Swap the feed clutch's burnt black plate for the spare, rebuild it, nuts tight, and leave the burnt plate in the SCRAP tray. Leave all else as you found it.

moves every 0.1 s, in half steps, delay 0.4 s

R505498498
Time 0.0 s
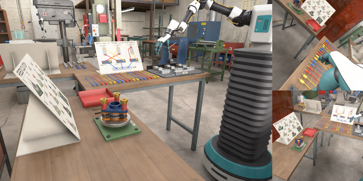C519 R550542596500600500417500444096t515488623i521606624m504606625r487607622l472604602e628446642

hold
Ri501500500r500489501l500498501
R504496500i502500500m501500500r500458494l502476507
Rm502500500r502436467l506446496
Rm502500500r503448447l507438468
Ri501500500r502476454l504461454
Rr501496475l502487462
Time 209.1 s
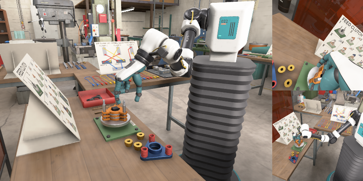C519 R493560394501600498407500464029t515516624i515578625m506543573r490540565l479539559e556544465

R538528457500460500500
R538528457499460502500
R540530457499460502500
R540528457499460502500
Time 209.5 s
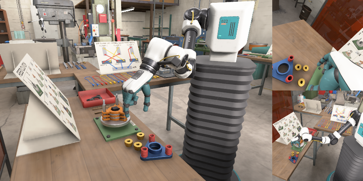C519 R501567385501600499420500439039t515510624i515584626m506543575r490540566l479539560e560545464

R540526457500460500500
R540528457500460500500
R533522465499468502500
R517510483
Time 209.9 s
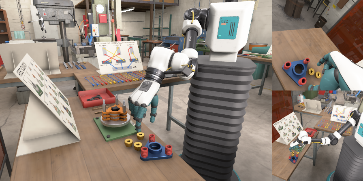C519 R508574375501600500441500419039t515510624i515585626m506543575r490540566l479539560e562544462

R505498498498496499500
hold
hold
hold
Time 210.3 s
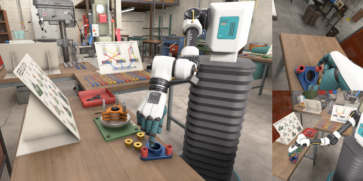C519 R515579367500600500462500407039t515510624i515585626m506543575r490540566l479539560e562541459

hold
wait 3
R501508503
R503522503500498500500
R503530503
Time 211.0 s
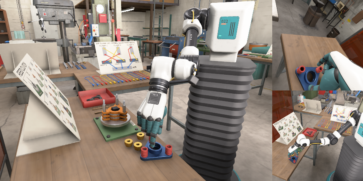C519 R515580367500600500463500407039t515510624i515585626m506543575r490540566l479539560e562541459

R502526501
R501522503499500502500
R502518501
R504508501
R504500501
